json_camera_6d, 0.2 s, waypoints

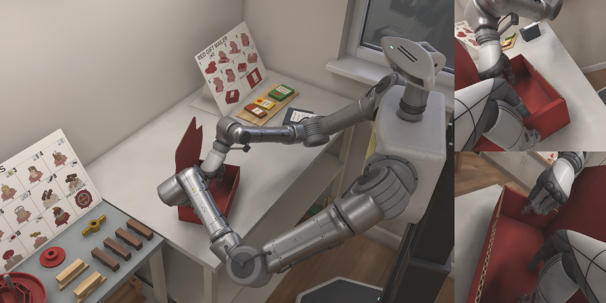R -52 134 1764, -2 77 64, -63 48 -60, 28, tips 14 20 134, 16 81 136, 7 47 80, -11 44 71. L -77 217 1624, 19 80 57, -31 60 -73, 0, tips 16 -38 134, 18 -58 133, 7 -49 67, -11 -46 61. Base. Camera 1257, 1 -77 -64
{"right": {"position": [-0.052, 0.134, 1.764], "rotation": [0.773, 0.413, -0.481, -0.634, 0.485, -0.602], "gripper": 0.028, "thumb": [0.014, 0.020, 0.134], "index": [0.016, 0.081, 0.136], "middle": [0.007, 0.047, 0.080], "ring": [-0.011, 0.044, 0.071]}, "left": {"position": [-0.077, 0.217, 1.624], "rotation": [0.931, 0.039, -0.364, -0.312, 0.604, -0.733], "gripper": 0.000, "thumb": [0.016, -0.038, 0.134], "index": [0.018, -0.058, 0.133], "middle": [0.007, -0.049, 0.067], "ring": [-0.011, -0.046, 0.061]}, "base": [0.000, 0.000, 0.000]}

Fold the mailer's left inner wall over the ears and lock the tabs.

{"right": {"position": [-0.065, 0.144, 1.770], "rotation": [0.810, 0.386, -0.441, -0.586, 0.515, -0.626], "gripper": 0.028, "thumb": [0.013, 0.020, 0.134], "index": [0.016, 0.081, 0.136], "middle": [0.007, 0.047, 0.080], "ring": [-0.011, 0.044, 0.071]}, "left": {"position": [-0.078, 0.217, 1.621], "rotation": [0.942, 0.024, -0.334, -0.279, 0.609, -0.742], "gripper": 0.000, "thumb": [0.016, -0.037, 0.134], "index": [0.018, -0.059, 0.133], "middle": [0.007, -0.049, 0.066], "ring": [-0.011, -0.046, 0.061]}, "base": [0.000, 0.000, 0.000]}
